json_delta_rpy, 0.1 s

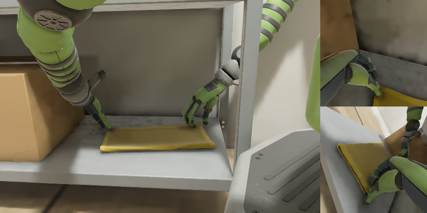R 625 -149 164, 34 -5 -94, 23 97 3, 35, tips 15 16 147, 23 66 144, 6 66 144. L 819 96 163, -9 -48 -87, -99 15 2, 34, tips 15 -17 147, 23 -66 143, 6 -66 144. Camera 46 469 498, 75 -58 -31, -62 -78 -3

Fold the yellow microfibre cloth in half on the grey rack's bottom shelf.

{"left": {"position": {"x": -0.9, "y": -0.4, "z": 2.9}, "grip": 0.31}}
